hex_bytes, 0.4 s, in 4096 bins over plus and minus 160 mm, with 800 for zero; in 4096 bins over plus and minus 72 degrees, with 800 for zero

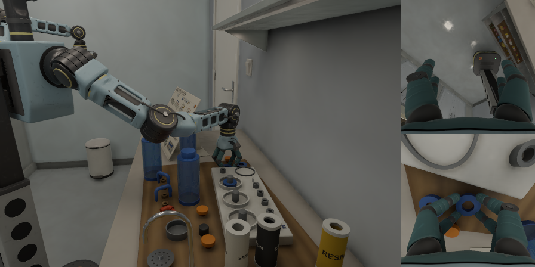R 103 448 934, 0 100 0, -94 0 -35, 25, tips 19 -21 130, 19 21 130, -19 21 130, -19 -21 130. L -605 145 1358, 0 100 0, 84 0 -55, 112, tips 19 66 131, 19 -66 131, -19 -66 131, -19 66 131. Base. Camera 470, 0 32 95, 100 0 0

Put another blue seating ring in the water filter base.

8BB85550A7FE802843E778008008008008008008008008008008008008018047FF800800800000800800800800800800800800800800800800800800800
